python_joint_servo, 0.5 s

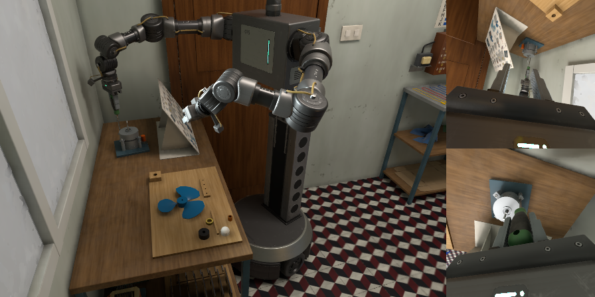R joints 96 29 -119 46 -74 21 -77, 651 -420 224, 0 0 -100, 10 -99 0, 33. L joints 71 42 -62 102 -63 17 61, 529 114 326, 0 -78 -62, 100 0 0, 40. Torso joints 848. Base. Camera 1038 1063 842, -48 -71 -52, -82 57 -2
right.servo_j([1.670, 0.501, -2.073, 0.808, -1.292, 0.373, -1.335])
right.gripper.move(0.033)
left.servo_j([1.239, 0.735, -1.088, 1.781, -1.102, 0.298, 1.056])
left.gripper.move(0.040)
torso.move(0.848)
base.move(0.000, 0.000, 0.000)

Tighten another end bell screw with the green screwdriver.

right.servo_j([1.645, 0.493, -2.029, 0.776, -1.313, 0.345, -0.124])
right.gripper.move(0.020)
left.servo_j([1.237, 0.732, -1.091, 1.774, -1.102, 0.298, 1.052])
torso.move(0.849)
